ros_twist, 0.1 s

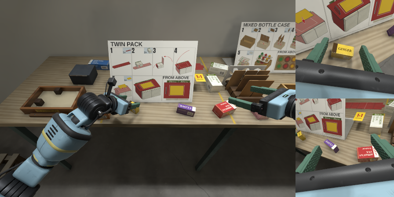R 503 -336 200, 79 43 -44, 48 -88 0, 110. L 589 78 74, 65 -49 -58, -59 -80 1, 70. Base. Head 0 46. Camera 167 0 528, 70 0 -72, 0 -100 0

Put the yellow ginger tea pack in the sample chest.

right_twist: {linear: {x: 0.000, y: 0.000, z: 0.000}, angular: {x: 0.00, y: 0.00, z: 0.00}}
right_gripper: {position: 0.110}
left_twist: {linear: {x: 0.016, y: -0.018, z: -0.074}, angular: {x: 0.00, y: 0.00, z: 0.00}}
left_gripper: {position: 0.068}
cmd_vel: {linear: {x: 0.000, y: 0.000}, angular: {z: 0.00}}
head: {pan: 0.00, tilt: 0.00}
